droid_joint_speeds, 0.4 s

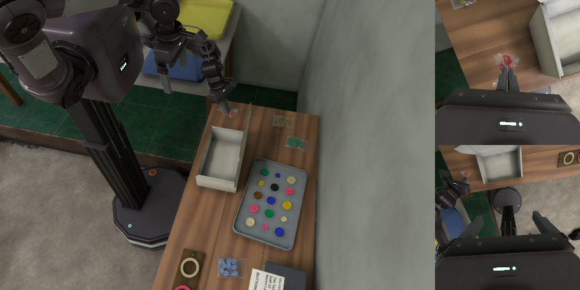R joints 159 24 -113 128 -54 53 -158, 304 -45 453, 0 0 -100, -6 -100 0, 110. L joints -11 30 -6 114 -61 -57 59, 410 201 71, 35 -15 -92, -39 -92 0, 2. Torso joints 942. Base. Camera 568 -634 997, -14 56 -81, 97 23 0

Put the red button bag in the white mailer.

[-0.29, 0.06, 0.27, -0.04, -0.38, -0.09, 1.56, 0.00, 0.16, -0.36, -0.33, 0.17, 0.22, -0.67, 0.28, 1.00, 0.001, 0.000, 0.000, 0.000]
